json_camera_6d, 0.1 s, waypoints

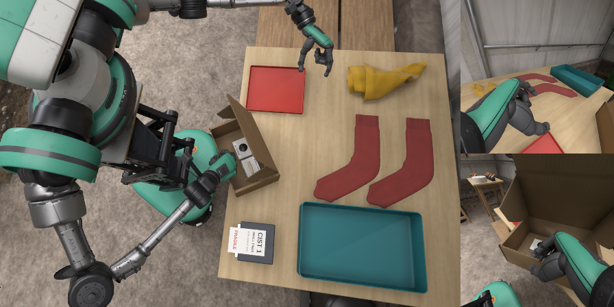R -35 6 957, -16 -25 95, 89 -44 3, 10, tips 15 30 124, 21 56 126, 4 55 125, -13 53 122, -28 54 110. L 270 -267 900, -8 87 48, -89 -29 37, 44, tips 15 -6 124, 15 -87 125, 6 -44 74, -9 -40 66, -21 -40 59. Base. Camera 996, -10 -29 -95
{"right": {"position": [-0.035, 0.006, 0.957], "rotation": [-0.416, -0.860, -0.297, 0.895, -0.445, 0.035], "gripper": 0.010, "thumb": [0.015, 0.030, 0.124], "index": [0.021, 0.056, 0.126], "middle": [0.004, 0.055, 0.125], "ring": [-0.013, 0.053, 0.122], "little": [-0.028, 0.054, 0.110]}, "left": {"position": [0.270, -0.267, 0.900], "rotation": [-0.457, 0.394, -0.798, -0.885, -0.287, 0.366], "gripper": 0.044, "thumb": [0.015, -0.006, 0.124], "index": [0.015, -0.087, 0.125], "middle": [0.006, -0.044, 0.074], "ring": [-0.009, -0.040, 0.066], "little": [-0.021, -0.040, 0.059]}, "base": [0.000, 0.000, 0.000]}

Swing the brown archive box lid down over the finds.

{"right": {"position": [-0.035, 0.005, 0.957], "rotation": [-0.410, -0.863, -0.294, 0.896, -0.441, 0.046], "gripper": 0.000, "thumb": [0.016, 0.045, 0.120], "index": [0.021, 0.047, 0.123], "middle": [0.004, 0.052, 0.124], "ring": [-0.012, 0.049, 0.121], "little": [-0.028, 0.051, 0.110]}, "left": {"position": [0.270, -0.267, 0.900], "rotation": [-0.457, 0.394, -0.798, -0.885, -0.287, 0.366], "gripper": 0.044, "thumb": [0.015, -0.006, 0.124], "index": [0.015, -0.087, 0.126], "middle": [0.006, -0.044, 0.074], "ring": [-0.009, -0.040, 0.065], "little": [-0.021, -0.040, 0.059]}, "base": [0.001, 0.001, 0.000]}
